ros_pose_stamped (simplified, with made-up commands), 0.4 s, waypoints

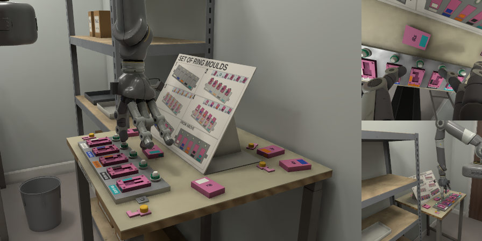R 382 -1 72, -7 -9 -99, 20 -98 8, 80, tips 0 -50 175, 30 123 159, 0 53 178, -30 124 158. Base. Camera 95 -827 376, 45 85 -28, 89 -46 0
pose: {position: {x: 0.3815, y: -0.0006, z: 0.0722}, orientation: {x: 0.993, y: 0.099, z: -0.042, w: 0.042}}
gripper: {position: 0.0799}
thumb: {thumb_x: 0.0000, thumb_y: -0.0504, thumb_z: 0.1752}
index: {index_x: 0.0303, index_y: 0.1228, index_z: 0.1588}
middle: {middle_x: 0.0000, middle_y: 0.0527, middle_z: 0.1778}
ring: {ring_x: -0.0303, ring_y: 0.1237, ring_z: 0.1580}
base: {forward: 0.0000, left: 0.0000, turn_left: 0.000}

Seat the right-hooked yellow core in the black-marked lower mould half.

pose: {position: {x: 0.3815, y: -0.0006, z: 0.0723}, orientation: {x: 0.993, y: 0.099, z: -0.042, w: 0.042}}
gripper: {position: 0.1523}
thumb: {thumb_x: 0.0000, thumb_y: -0.0916, thumb_z: 0.1767}
index: {index_x: 0.0303, index_y: 0.1254, index_z: 0.1570}
middle: {middle_x: 0.0000, middle_y: 0.0902, middle_z: 0.1781}
ring: {ring_x: -0.0303, ring_y: 0.1258, ring_z: 0.1566}
base: {forward: -0.0002, left: 0.0000, turn_left: 0.000}
